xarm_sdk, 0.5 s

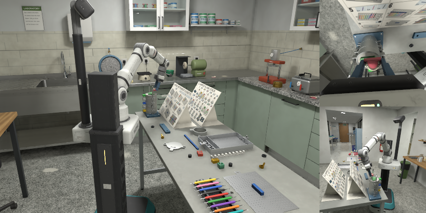R 648 -173 234, -13 30 -94, -92 -38 1, 48. Base. Camera -1371 -449 713, 95 11 -30, 12 -99 0
arm.set_servo_cartesian([648.0, -173.2, 234.1, 179.4, 19.2, -67.8])
arm.set_gripper_position(373)
base.move(0.0, 0.0, 0.0)

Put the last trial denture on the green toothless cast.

arm.set_servo_cartesian([656.2, -149.7, 225.6, 179.9, 19.2, -67.3])
arm.set_gripper_position(296)
base.move(0.1, -0.1, 0.0)
